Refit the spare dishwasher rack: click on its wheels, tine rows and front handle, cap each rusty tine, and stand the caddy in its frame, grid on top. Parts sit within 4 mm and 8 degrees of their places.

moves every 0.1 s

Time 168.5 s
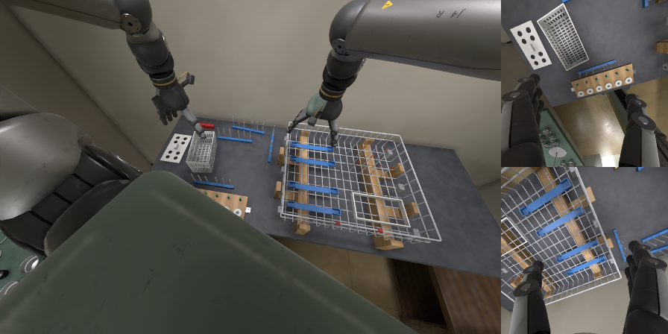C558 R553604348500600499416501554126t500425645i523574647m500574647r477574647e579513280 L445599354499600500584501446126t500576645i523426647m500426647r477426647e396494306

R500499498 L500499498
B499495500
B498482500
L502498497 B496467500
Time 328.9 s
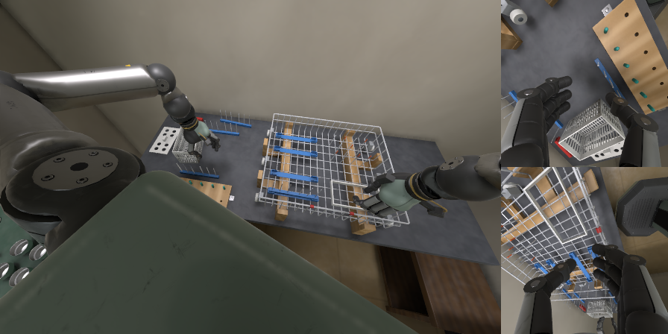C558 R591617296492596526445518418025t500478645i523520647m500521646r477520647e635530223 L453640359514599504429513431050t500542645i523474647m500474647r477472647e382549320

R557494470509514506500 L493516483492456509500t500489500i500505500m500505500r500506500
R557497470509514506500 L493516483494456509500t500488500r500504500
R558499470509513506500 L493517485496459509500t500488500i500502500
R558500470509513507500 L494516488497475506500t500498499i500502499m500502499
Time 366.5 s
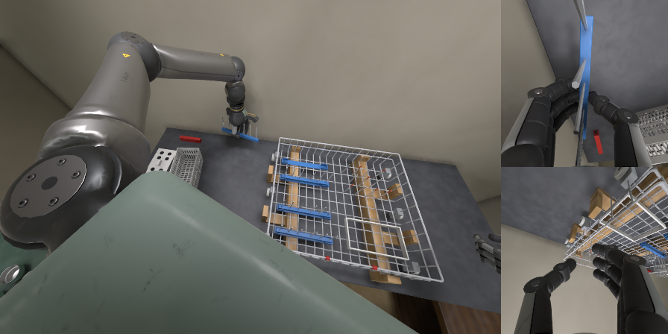C558 R653616266486577563409515461025t500478645i523520647m500521646r477520647e624553157 L488651395500600500448500414010t500513645i523485646m500486647r477487647e435547354

L547468476500546500500e528477503
L546470475500546500500e530479502
L546471475500545500500
L546474475500545500500
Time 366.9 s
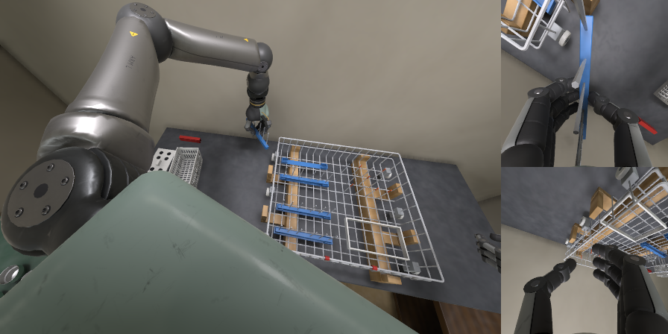C558 R653616266486576563409515461025t500478645i523520647m500521646r477520647e623553156 L508637384500600500405500468010t500513645i523485646m500486647r477487647e446536355

L548476475500546500500
L549478475500546500500e544482495
L550481474500546500500e546482492
L551485474500546499500e549483488
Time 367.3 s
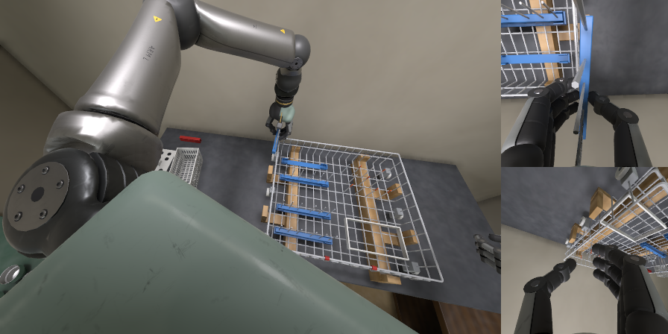C558 R653616266486577563409515461025t500478645i523520647m500521646r477520647e623553156 L530629374500600500407500537009t500513645i523485646m500486647r477487647e464529353

L551491473500546500500t500489496i500507498r500508497e550489485
L551497473500546500500e552496483
L550507473500546499500e552501481
L540524479500545499500e546510482
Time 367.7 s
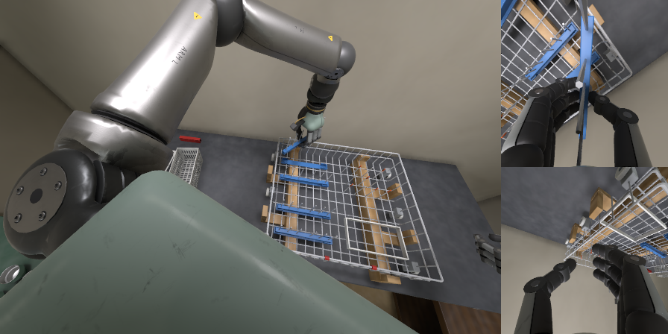C558 R652616266486576563409515461025t500478645i523520647m500521646r477520647e622553157 L554628362500600500453500588010t500513645i523486646m500486647r477487647e486525346

L529538485500545499500
L514544492500542499500e525530493
L503542498500534499500e512535500
L497533500500520499500e505529502
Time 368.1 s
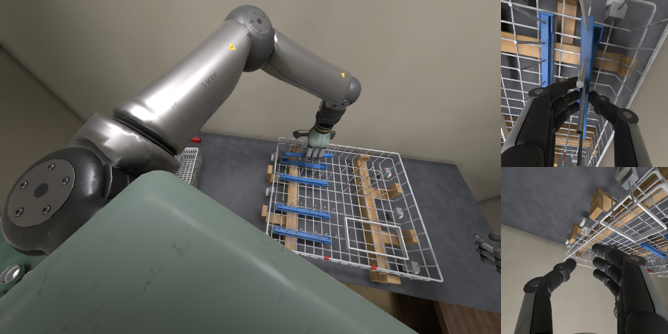C558 R652616266486577563409515461025t500478645i523520647m500521646r477520647e622553157 L562646358499600500513500599010t500513645i523486647m500486647r477487647e497537342

L497519500501507499500
L498508499
L499501499
hold
